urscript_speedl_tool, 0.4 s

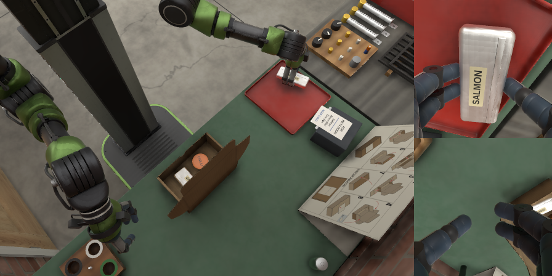R -214 741 73, 15 99 -5, -16 7 99, 24, tips 0 -21 145, 12 20 146, -12 20 146. L 281 943 633, 12 99 -7, 49 0 87, 41, tips 0 28 145, 12 -30 147, -12 -30 146. Base. Camera 989, -4 92 38, 100 4 0

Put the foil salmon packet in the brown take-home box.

speedl(in_tool([0.000, 0.000, 0.000, 0.00, 0.00, 0.00]), a=5) # right
rq_move(206) # right
set_thumb([0.000, 0.000, 0.000]) # right
set_index([0.000, 0.000, 0.000]) # right
set_middle([0.000, 0.000, 0.000]) # right
speedl(in_tool([-0.004, -0.001, -0.030, 0.00, 0.00, 0.00]), a=5) # left
rq_move(203) # left
set_thumb([0.000, 0.000, 0.000]) # left
set_index([0.000, 0.000, 0.000]) # left
set_middle([0.000, 0.000, 0.000]) # left
set_base([0.000, 0.000, 0.000])
